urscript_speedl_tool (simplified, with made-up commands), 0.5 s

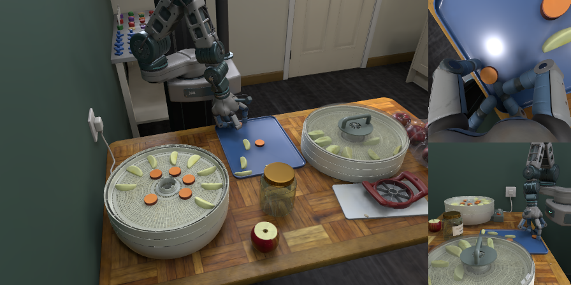R 31 762 1107, 19 98 10, -87 21 -44, 39, tips 0 -62 158, 21 0 125, 0 -4 146, -21 0 125. Base. Camera 772, -3 60 80, 100 5 0

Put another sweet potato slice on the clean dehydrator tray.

speedl(in_tool([0.000, 0.001, 0.001, 0.00, 0.00, 0.00]), a=5)
rq_move(206)
set_thumb([0.000, 0.016, 0.000])
set_index([0.000, 0.000, 0.000])
set_middle([0.000, 0.000, 0.000])
set_ring([0.000, 0.000, 0.000])
set_base([0.000, 0.000, 0.000])
